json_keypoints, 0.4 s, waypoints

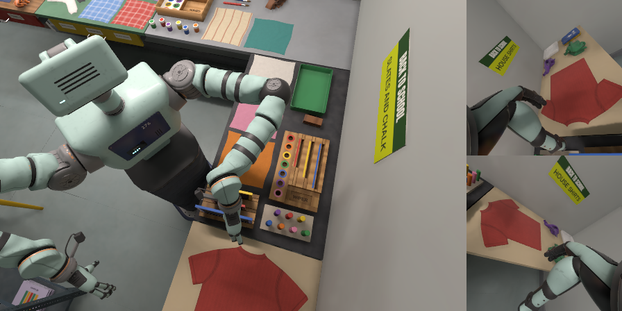R 329 -364 295, 0 0 -100, 100 0 0, 81, tips 13 -10 103, 18 89 104, 3 90 105. L 489 40 331, 1 0 -100, -90 44 0, 66, tips 13 0 105, 18 -77 106, 4 -80 105. Base. Camera 546 46 1049, -30 19 -93, 66 75 -6
{"right": {"points": [329.0, -364.6, 415.5, 278.5, -364.3, 295.6, 379.1, -364.2, 295.4], "thumb": [12.6, -10.3, 103.3], "index": [17.8, 89.0, 104.3], "middle": [3.4, 89.6, 105.3]}, "left": {"points": [487.9, 39.5, 451.4, 450.1, 59.1, 331.3, 527.1, 21.0, 331.5], "thumb": [13.0, 0.1, 104.6], "index": [17.6, -76.7, 105.6], "middle": [3.5, -80.2, 105.2]}, "base": [0.0, 0.0, 0.000]}

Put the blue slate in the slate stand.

{"right": {"points": [328.9, -364.5, 415.5, 278.5, -364.3, 295.5, 379.1, -364.3, 295.5]}, "left": {"points": [446.9, 40.7, 462.4, 420.8, 64.4, 342.3, 473.8, 16.7, 342.6], "thumb": [13.0, -7.6, 104.5], "index": [17.6, -71.3, 105.2], "middle": [3.6, -69.9, 105.2]}, "base": [-0.1, 0.0, -0.001]}
